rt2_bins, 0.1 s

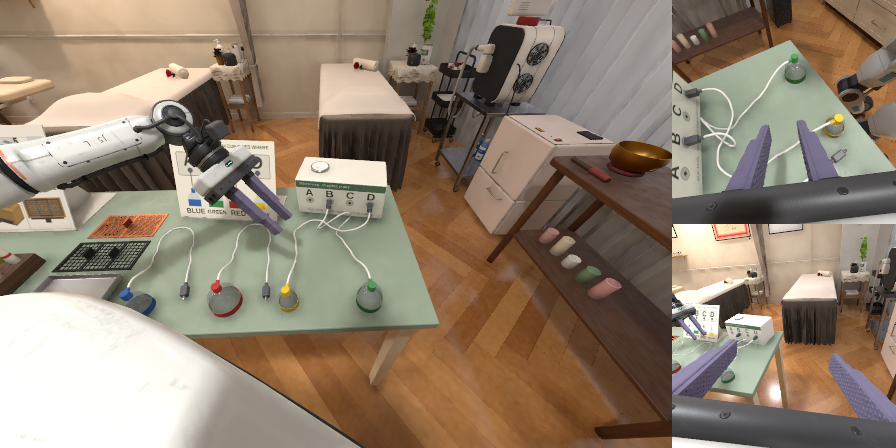R 343 -374 1155, 70 66 -28, 62 -75 -23, 128. L 413 304 936, 10 -66 -75, -99 -14 -1, 37. Base. Head 26 45. Camera 143 36 1284, 64 31 -70, 44 -90 0

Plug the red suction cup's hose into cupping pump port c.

0 128 128 128 128 128 128 0 118 129 126 128 128 101 182 128 128 128 128 128
